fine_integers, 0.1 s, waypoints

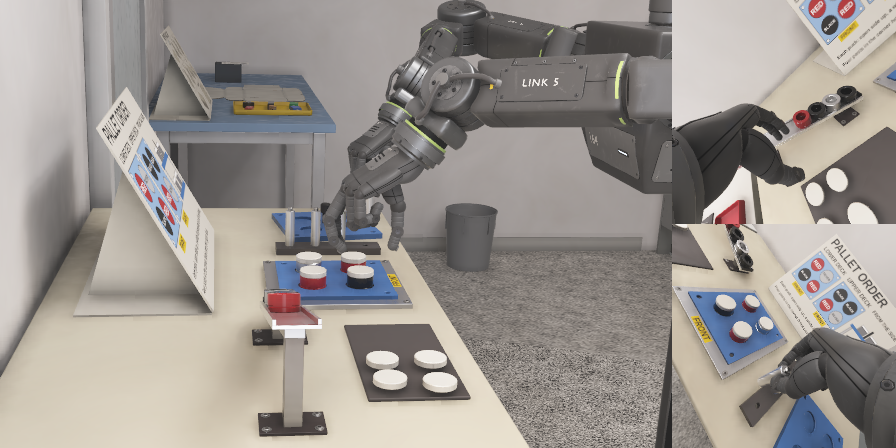R 466 -157 117, 0 0 -100, 92 40 0, 4, tips 13 28 104, 13 52 105, 5 37 56, -8 34 50, -18 34 45. L 542 305 167, 0 0 -100, -100 0 0, 49, tips 12 -8 105, 20 -70 105, 5 -70 105, -8 -34 55, -18 -33 50. Camera 706 1355 476, -12 -96 -26, -99 11 3
46639,-15666,11722,17219,26270,-56,371,1296,2808,10405,1296,5191,10477,510,3686,5576,-819,3359,5027,-1797,3364,4526,54169,30546,16651,22200,-22194,9,4912,1215,-804,10467,1991,-6987,10550,490,-6966,10544,-814,-3396,5519,-1790,-3279,4993

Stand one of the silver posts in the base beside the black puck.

46723,-6606,13384,17984,25762,-84,0,1388,3707,10150,1415,4430,10233,509,3683,5407,-822,3413,4875,-1806,3488,4300,54221,30538,16598,22201,-22232,-21,4948,1227,-773,10464,1990,-6953,10548,487,-6947,10544,-818,-3412,5524,-1736,-3250,4938
